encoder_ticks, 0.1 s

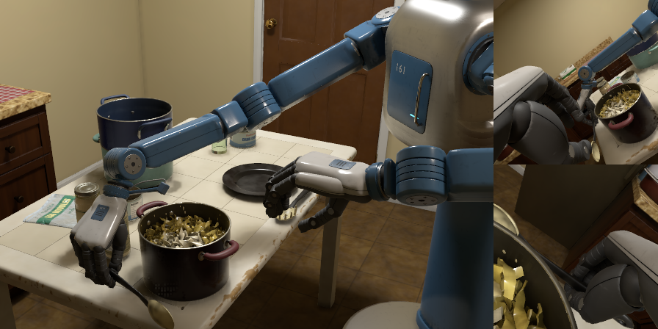R joints 64 2 -55 36 65 -52 -25, 967 38 54, -2 2 -100, 70 72 0, 0, tips 24 65 173, 32 78 176, 10 71 175, -14 57 90, -30 56 81. L joints 133 89 -143 123 -49 20 130, 621 322 324, 32 -39 -86, -55 66 -50, 34, tips 21 -39 176, 30 -94 178, 6 -94 178, -17 -95 172, -39 -97 155. Torso joints 408. Camera 1011 1189 848, -29 -87 -41, -95 31 1
2772,2073,1424,2453,2784,1457,1763,0,24,65,173,32,78,176,10,71,175,-14,57,90,-30,56,81,3564,3061,418,3450,1487,2281,3523,34,21,-39,176,30,-94,178,6,-94,178,-17,-95,172,-39,-97,155,408

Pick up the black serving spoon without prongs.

2772,2074,1424,2454,2785,1456,1763,0,26,93,159,30,64,170,8,59,168,-14,57,86,-29,57,78,3564,3061,418,3450,1487,2281,3524,34,21,-38,176,30,-94,178,6,-94,177,-17,-96,172,-39,-98,155,408
